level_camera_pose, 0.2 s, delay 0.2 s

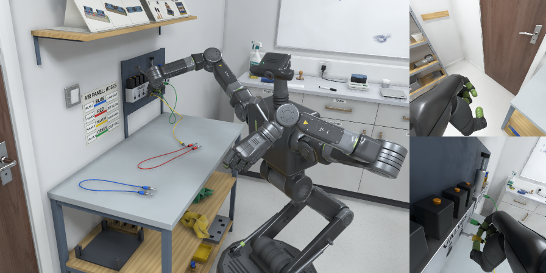R -271 570 1862, -33 90 28, 31 -18 93, 2, tips 18 34 107, 18 57 108, 7 45 62, -11 43 56, -22 42 51. L 102 509 971, -37 88 31, 65 0 76, 13, tips 17 -27 106, 17 -67 107, 6 -44 74, -10 -40 66, -22 -39 59. Base. Camera 792, 2 39 92, 100 -4 0
R432643716467590528531482593002t500500500i500500500m500500500r500500500l500500500 L525627493463588531565500576013t500500500i500500500m500500500r500500500l500500500 B500500500

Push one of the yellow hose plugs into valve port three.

R431642716460587529531483594000t500511494i502489493m500499501l501499501 Lr500500499l501501500
